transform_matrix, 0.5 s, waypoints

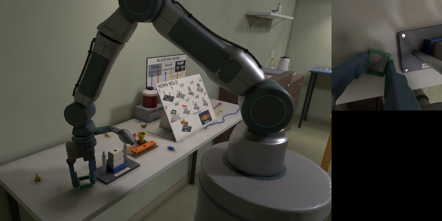R 432 321 27, -3 -7 -100, -23 -97 8, 40. Base. Camera -284 595 542, 73 -60 -33, -62 -78 5
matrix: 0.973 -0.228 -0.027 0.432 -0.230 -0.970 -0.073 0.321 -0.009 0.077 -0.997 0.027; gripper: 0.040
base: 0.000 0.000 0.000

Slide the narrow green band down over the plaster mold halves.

matrix: 0.901 -0.431 -0.037 0.436 -0.433 -0.899 -0.062 0.298 -0.007 0.072 -0.997 0.121; gripper: 0.031
